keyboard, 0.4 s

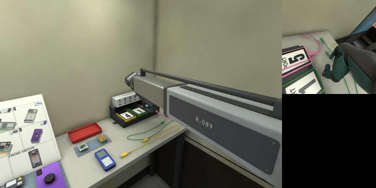R 53 415 796, -5 97 25, 94 13 -31, 6, tips 18 30 104, 18 66 105, 6 37 87, -8 32 78, -18 32 70. Base. Camera 1253, 0 36 93, 100 1 0

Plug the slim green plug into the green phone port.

> d9 f20 s29 k2 e16 l1
